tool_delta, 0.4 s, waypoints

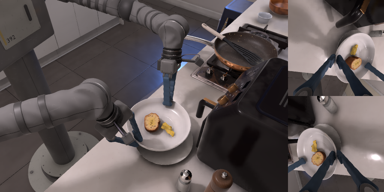R -28 630 415, 40 91 14, -63 38 -68, 3. L 86 629 578, -4 92 -39, -37 -38 -85, 4. Camera 1598, 0 72 69, 100 0 0

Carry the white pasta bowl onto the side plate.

R528519525500502500498 L522507532500501502496
